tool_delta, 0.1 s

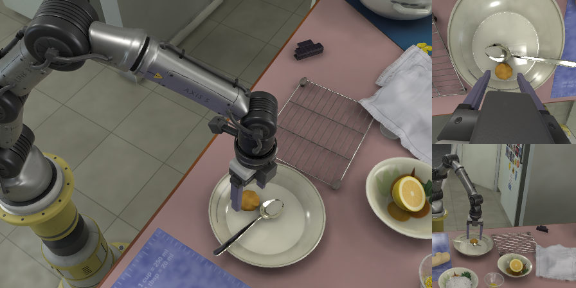R 61 728 396, 0 100 0, -72 0 -70, 60. Camera 1673, 0 82 58, 100 1 0

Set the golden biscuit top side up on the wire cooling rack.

R500501517500500500498
